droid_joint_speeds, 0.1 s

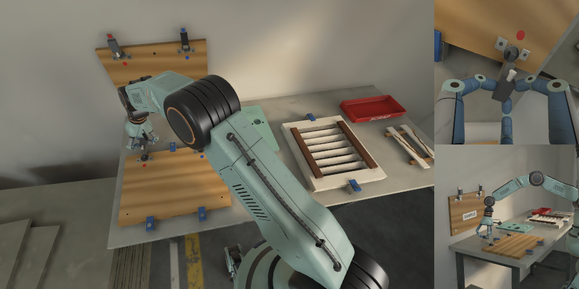R joints -35 52 64 10 49 -57, 515 438 62, 1 26 -97, 8 96 26, 30, tips 0 -25 132, 19 10 132, -19 11 132. Torso joints 290. Base. Camera 41 198 679, 55 -10 -83, -17 -98 0

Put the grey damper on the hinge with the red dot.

[0.02, 0.07, -0.04, 0.10, 0.01, -0.12, 0.90, 0.000, 0.000, 0.000, 0.000, 0.000, 0.000, 0.000, 0.000, 0.000, 0.000, 0.000, 0.000, 0.00]
